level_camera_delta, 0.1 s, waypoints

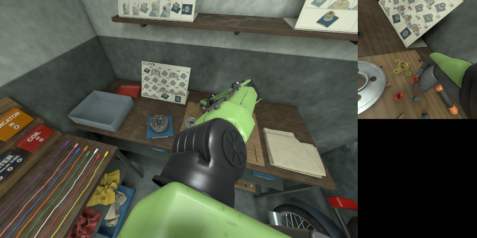R 186 708 633, 0 100 1, -32 -1 95, 5, tips 15 32 124, 16 60 125, 7 44 66, -10 42 59. Base. Head -66 52. Camera 756, 0 79 61, 100 0 0

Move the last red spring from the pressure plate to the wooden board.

R500505501499500500495t501506498i501495498m500500500r500499501 E502500
